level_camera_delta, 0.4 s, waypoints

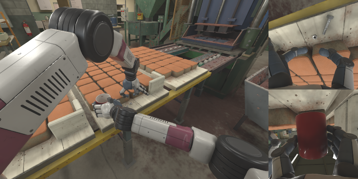R -159 403 448, -55 37 75, -81 -1 -59, 71, tips 0 -47 145, 23 40 147, 0 42 147, -23 41 147. L -20 437 561, -1 98 17, -96 4 -29, 27, tips 0 24 129, 23 -103 129, 0 -22 131, -23 -103 129. Camera 1284, 0 57 82, 100 0 0

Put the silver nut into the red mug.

R475486485501500500485t500533494i500482498m500482498r500482498 L500539500500500500499t500500500i500500500m500500500r500500500
